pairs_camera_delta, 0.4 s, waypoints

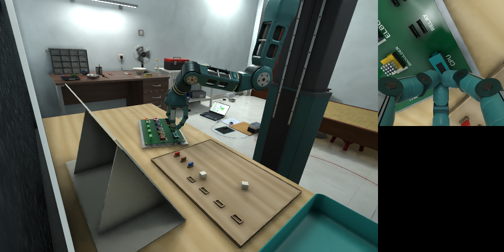R -57 1 827, -6 92 40, 72 32 -61, 3, tips 0 -10 152, 8 5 153, -8 5 153. Base. Camera 400, 7 -92 -39

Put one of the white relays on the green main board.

position x=+90 y=+43 z=-109 rotation rx=+0.1 ry=-2.8 rz=-1.0 grip=+27 thumb thumb_x=+0 thumb_y=-13 thumb_z=+0 index index_x=+13 index_y=+7 index_z=+0 middle middle_x=-13 middle_y=+7 middle_z=+0 | base forward=+0 left=+0 turn_left=+0.0
